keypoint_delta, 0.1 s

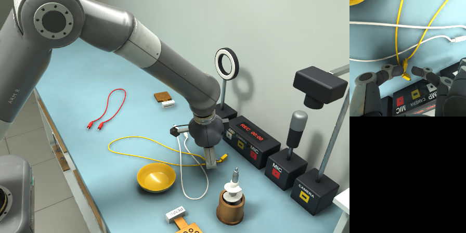R 111 665 742, 16 97 20, -3 -20 98, 17, tips 0 -21 158, 30 125 156, 0 19 160, -30 125 157. Base. Camera 689, 0 57 82, 100 0 0

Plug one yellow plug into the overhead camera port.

R500509500500501495500500504t500500500i500499500m500500501r500500500 B500500500
